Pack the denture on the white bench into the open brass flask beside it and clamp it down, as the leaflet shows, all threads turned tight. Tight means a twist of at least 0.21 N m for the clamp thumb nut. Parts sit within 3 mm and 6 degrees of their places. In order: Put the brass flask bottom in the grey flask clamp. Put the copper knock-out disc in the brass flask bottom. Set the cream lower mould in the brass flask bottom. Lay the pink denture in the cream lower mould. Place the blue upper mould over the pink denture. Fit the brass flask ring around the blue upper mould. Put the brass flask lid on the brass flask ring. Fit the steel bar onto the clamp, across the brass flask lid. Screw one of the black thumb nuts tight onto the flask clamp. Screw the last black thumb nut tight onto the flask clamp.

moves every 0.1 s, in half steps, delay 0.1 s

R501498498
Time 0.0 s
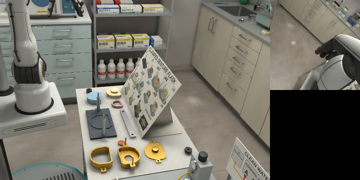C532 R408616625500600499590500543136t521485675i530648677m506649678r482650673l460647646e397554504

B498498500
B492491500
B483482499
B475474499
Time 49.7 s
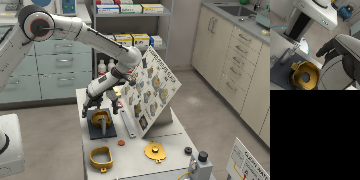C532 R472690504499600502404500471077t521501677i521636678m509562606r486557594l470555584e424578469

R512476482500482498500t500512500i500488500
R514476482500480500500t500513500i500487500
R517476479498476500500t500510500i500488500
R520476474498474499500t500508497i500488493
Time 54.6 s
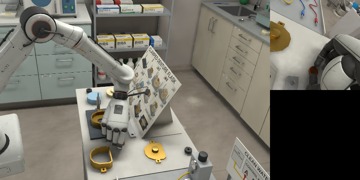C532 R497707473498600497492496400011t525543655i525588657m509562605r486557594l469555585e426579468

Rt500504500i500495500
Rt500501499i500498499r500500499l501500499
Rt501503498i501496497m500500498r500500497l501500498
Rt500505497i501494496m500500495r500500496l501501496
Rr500500496
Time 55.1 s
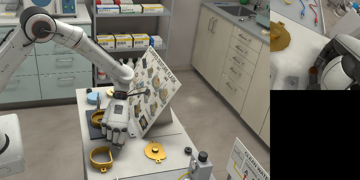C532 R497707473498600497492496400010t525543655i525586657m509562603r486557592l470556583e426579468

Rt500507497i501493497m500500495r500500496l501501496
Rm500500496r500500496l501501497
Rm500500496r500500496l501501497
Rm500500496r500501496l500501497
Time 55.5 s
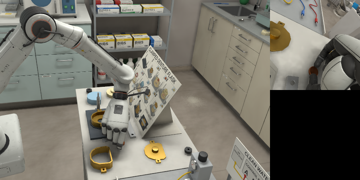C532 R497707473498600497492496400010t524543655i525586657m509562597r486557587l470557578e426579468

R500496498m500500496r500501496l500501497
R498490499m500500496r500501496l500501497
R498470499m500500496r499501496l500501497
R496448501
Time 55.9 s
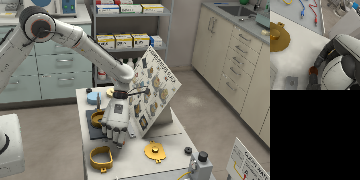C532 R497705473498600497492497400010t524543655i525586657m509562592r486558582l470559574e425577468

R488420511500504500500m500502497r499502498l500501498
R479402524500506500500
R465396542498510500500
R451408558498516500500r500502499
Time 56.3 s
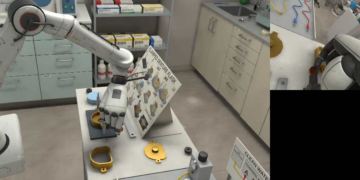C532 R492685478498600497488497401011t524543655i525586657m509564589r486560580l469560572e417571466

R439436576498520500500
R433466583499520502500
R433504583499520502500
R440538571500518502500
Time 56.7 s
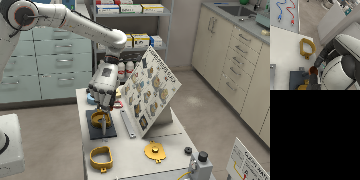C532 R479677495498600495474495404011t524543655i525586657m509564589r486561579l469560572e412571471

R452572556500514502500
R466588538502510501500
R480584520502506501500
R491562504
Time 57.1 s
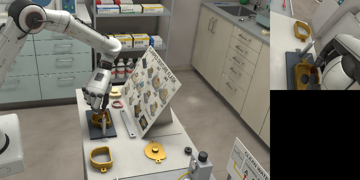C532 R471694504498600495466494406011t524543655i525586657m509564589r486561579l469560572e416577479

R496532499
hold
R500498498
hold
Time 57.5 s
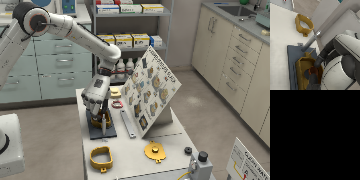C532 R471698505497600495466495406011t524543655i525586657m509564589r486561579l469560572e417578480

R500500498
R502504500502502500500
R502506500
R501508498
R500506498
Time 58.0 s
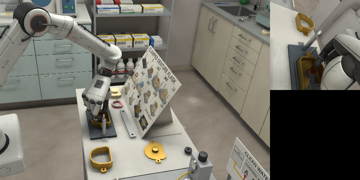C532 R471699505497600496465496406011t524543655i525586657m509564589r486561579l469560572e418579481

R500504498
hold
hold
Rt500504499i500497499
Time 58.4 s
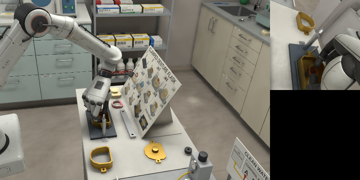C532 R472700505498600497465496406011t524543655i525587657m509564589r486561579l469560572e418579481

Rt501500500i500499500
Rt500499500i500501500
Rt500498500i500502500
Rt500497500i500503500
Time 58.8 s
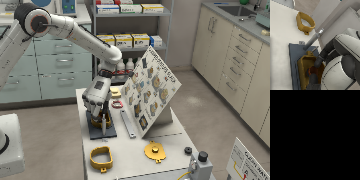C532 R472700505498600497465496406011t524543655i525587657m509564589r486561579l469560572e418579481

Rt500496500i500503500
Rt500496500
Rt500496501
Rt500496501
hold
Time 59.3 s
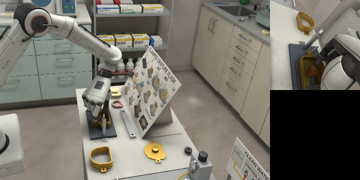C532 R472700505498600497465496406017t524539654i525590657m509564589r486561579l469560572e418579481

hold
Rt500497501
Rr501500500l499500500
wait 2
R498480499t500492501i499507500m500499505r499499502l501500502
R499458504499496502500t499488501i498510499m500498510r499499505l502496505
R503444518500480502500t500495500m500497511r499498505l502495506
R505444536500462502500t500501499m500499510r500497509l501499506
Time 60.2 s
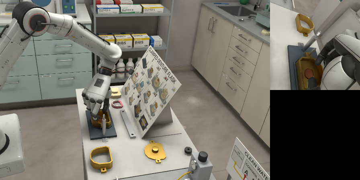C532 R472694506497600497468496405030t523529655i524598656m509562596r486560583l469557576e415577480

R507454560500440500500t500504499m500500506r500499506l501500504
R510466580502420501500m500501504r500501505l501499504
R511478590502410501500r500500503l501499504
R514488594502406500500t500501500i500499500r500500503
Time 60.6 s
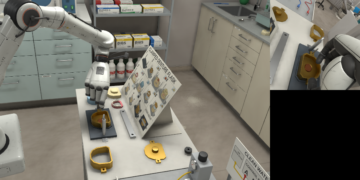C532 R474685520496600497517498401027t523532654i523600656m509562604r486559591l470555582e407574483

R512498596504404499500m500500501r500499502
R512504596504404501500r500499502l500500501
R512510594506404500500
R512516594506404499500
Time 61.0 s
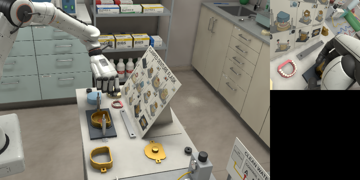C532 R477686542497600496578500438026t523533654i523599656m509562605r486557594l470555584e401572483

R512520588506410499500
R512524586508412500500
R510532578508420500500
R509536566508432498500
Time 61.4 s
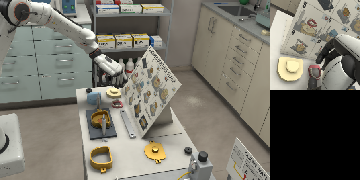C532 R480691561498600496600502499026t523533654i523599656m509562605r486557594l470555584e402572484

R506538548506452499500
R503534526506470500500
R501520510
R500506500504496499500
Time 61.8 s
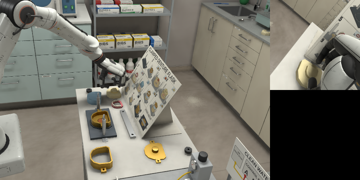C532 R481699570499600497595502532026t523533654i523599656m509562606r486557594l470555584e405575486

hold
hold
hold
hold
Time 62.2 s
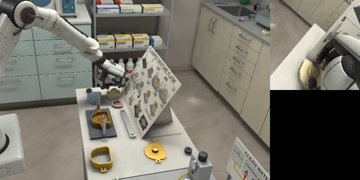C532 R481699570499600498595501532026t523533654i523599656m509562606r486557594l470555584e405575485

R501508496502502500500
R503516495504504499500
R501518496
R501514498
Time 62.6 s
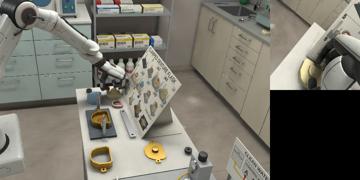C532 R482702570500600500595500530026t523533654i523599656m509562606r486557594l470555584e406576486

R500508498
hold
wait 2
Rt501506500i501496500
hold
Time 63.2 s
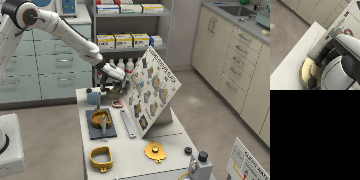C532 R482704570500600500595500530026t523533654i524599656m509562606r486557594l470555584e406577487

Ri500496500
Rt500498500i500496500
Ri500496500
Ri500496500
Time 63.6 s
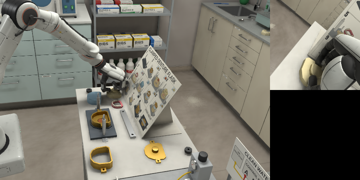C532 R482704570500600500595500530020t524537654i524594656m509562605r486557594l470555584e406577487

Ri501495500
hold
Rt500502500i500500501
Rt500509498i500496498m500500498r500500498l501501499
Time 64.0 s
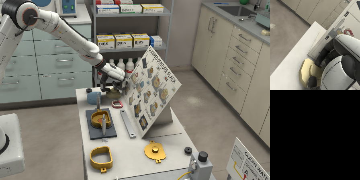C532 R482704570500600500595500530020t524535655i525590656m509562605r486557594l470555584e406577487

Rt501515496i501490495m500499495r500500496l501501496
Rt502518494i503485493r500500496
R499484496m500500495r500500496l501501496
R499462494t502517495i503484493m500500495r500500496l501501496
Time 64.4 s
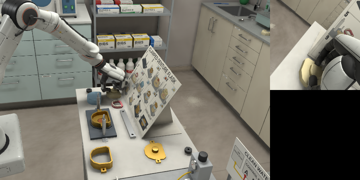C532 R482704570500600500595500530015t524539654i525590656m509561601r486557590l470556581e406576486

R497434486t501517494r500500496
R494408470m500500496r500501496l500501497
R493396448m500500496r499501496l500500497
R488402422498502500500
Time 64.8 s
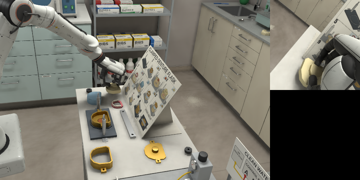C532 R481689566500600500595500530015t524539655i525590657m509561595r486558585l470558577e400568476

R486420405m500501496r499501496l500501497
R484434390498502500500
R482450381
R481466377499502502500m500502498r500502498l500501499
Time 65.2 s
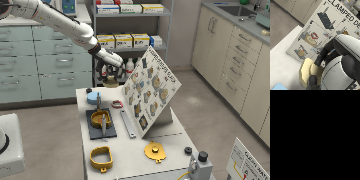C532 R478673545501600500596499529016t524539655i525590657m509562591r486558581l469559573e389558457

R482482374
R482500373496504501500
R482520383
R484542399
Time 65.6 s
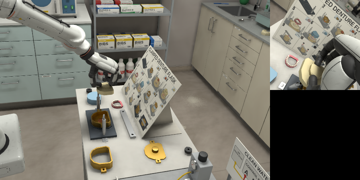C532 R474671519501600500596499527016t524539655i525590657m509564589r486560580l469559572e378554442

R489560426
R494572460
R498570484498502500500
R499560494
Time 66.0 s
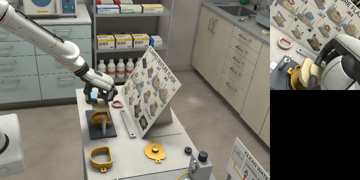C532 R472684506500600499596500527016t524539655i525590657m509564589r486560580l469559572e380555443

R500536498
R498516499
hold
hold
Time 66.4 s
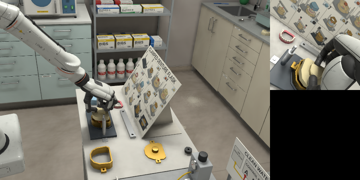C532 R472691505500600499596500527016t524539655i525590657m509564589r486560580l469559572e383555446

hold
R502502500500502500500
R502510501500504500500
R502516500
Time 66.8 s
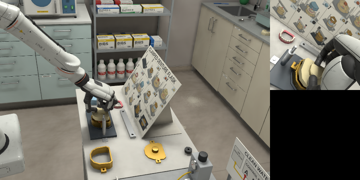C532 R473692506500600499597500525016t524539655i525590657m509564589r486560580l469559572e384555447

R500518498
R500518498
R498518499
R500514498
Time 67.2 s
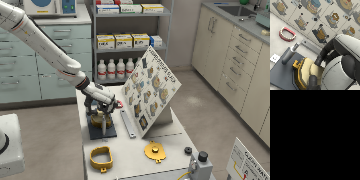C532 R473697506500600499597500525016t524539655i525590657m509564589r486560580l469559572e388556450

R500508498
R500504498
hold
hold
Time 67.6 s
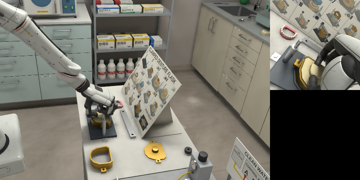C532 R473698506500600499597500525018t524539655i524591657m509564589r486560580l469559572e389556450

Rt501512495i502487494r500501500
Rt500504499i500496499
Rt500499500i500501500r500499500
Rt500499500r500499500
Rt500498500i500502500
Rt500498500i500502500
Rt499494501i499507499m500499502r500500502l500499502
Rt499495500i499508499m500499508r500497504l500500504
Rt500498500i499505500m500499508r500498508l500499505
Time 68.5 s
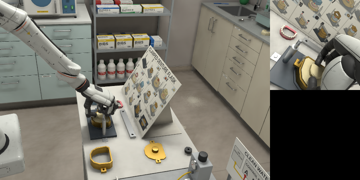C532 R473698506500600499597500525027t523533655i524598656m509563592r486559582l468559574e389556450

Rt500501499i500501500m500500509r500499506l502496506
R500496498m500499508r500500504l502496505
R500484498m500499507r500500503l501498504
R500470498r500500503l500501504
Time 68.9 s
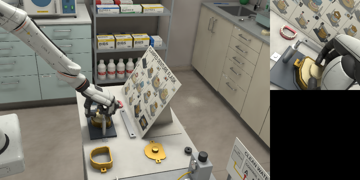C532 R473697506500600499597500525026t523534654i524599656m509562603r486557589l470555581e388556450

R500462500r500500503l500500503
R500464500m500500501r500500503l500500502
R498478499r500500503
hold
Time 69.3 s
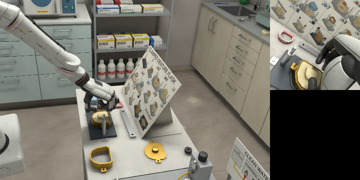C532 R473690506500600499597500525026t523534654i524599656m509562605r486557593l469555584e383555446

hold
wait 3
Rt501497505i499505507
Rt501485517i497520519
Rt501466522i497538520
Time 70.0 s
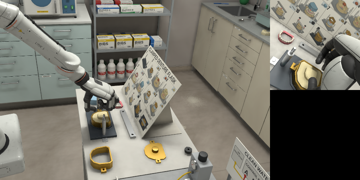C532 R473690506500600499597500525029t524532658i523603661m509562605r486557594l469555584e383555446

Rt499460515i499536511
Rt498467503i501526500
Rt497484498i501511498
Rt498493498
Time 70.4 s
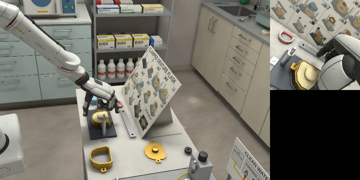C532 R473690506500600499597500525094t523488676i521646677m509562605r486557594l469555584e383555446

hold
hold
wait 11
R494492501500504500500t500507502i500493502
R489484507500510500500t500513502i500486502
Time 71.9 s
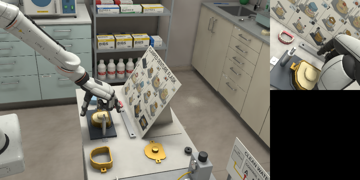C532 R472690506500600499597500524098t521485675i521647676m509562605r486557594l469555584e383555446

R481478515500518500500t500516501i500482501
R477480522500526500500t500512500i500487500
R481482532500532500500t500509499i500489500
R487486536500534500500t500511500i500487500
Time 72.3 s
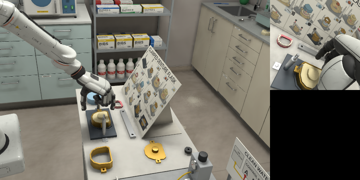C532 R468686511501600499600499505070t521503677i521627678m509562605r486557594l469555584e381555447

R492488541499536502500t500513500i500487500
R501490545499538502500t500513500i500489500
R511494549500538502500t500511500i500495500
R519498549500538500500t500501500i500496500
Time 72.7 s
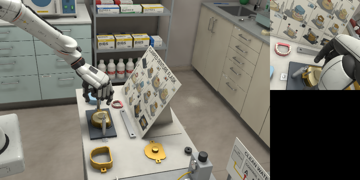C532 R468683521500600499597500477048t521518677i521613678m509562605r486557594l469555584e387557457

R527500549500534500500t501509499i501487499m500500497r500500497l501500498
R530504546500532500500t500502500i500499500m499500500r499500500l501500501
R532508543500528500500t500509500i500495500m500500499r500500499l501500500
R533510541500526500500t499498501i499507501m500500502r500500502l500500501
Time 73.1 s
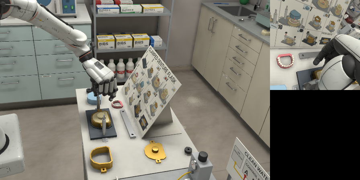C532 R474684531499600498588500453040t522523676i522607678m509562604r486557593l470555584e395564471

R537512538500524500500t500498500r500500501
R538516536502522500500
R540522533502522500500
R537528530502518500500
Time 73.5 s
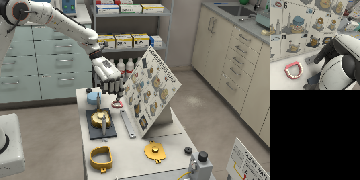C532 R483688540499600498578500438044t521522677i521611678m509562606r486557594l470555584e404573483

R531532523500514500500
R520532515500510498500
R512528507501504498500
R505522503
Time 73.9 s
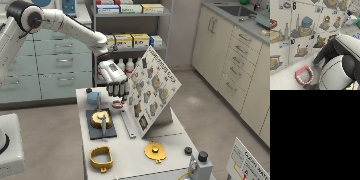C532 R488696544499600498573499432044t522521677i521611678m509562606r486557594l470555584e409581490

R502510500502500500500
hold
hold
hold
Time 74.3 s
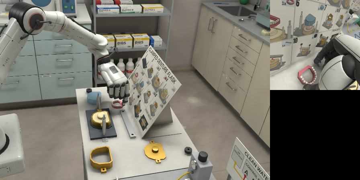C532 R488697544499600499573500432044t522521677i521611678m509562606r486557594l470555584e410581490

R499510496
R499520496502498500500
R499522496
R499516496
R499510496
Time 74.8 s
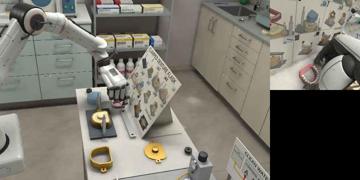C532 R488701544499600499574500432044t522521677i521611678m509562606r486557594l470555584e410582491

hold
hold
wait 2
Rt500505500i500496500
Rt500507500i500494500
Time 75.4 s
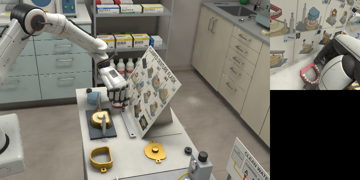C532 R488702544499600499574500432043t522522677i521611678m509562606r486557594l470555584e411583491

Ri500494500
Rt500505500i500493500
Rt500502500i501496499
R500498498t500506499i501492498m500500497r500501497l500500498
Rt500512498i501488498m500499495r500500496l501500496
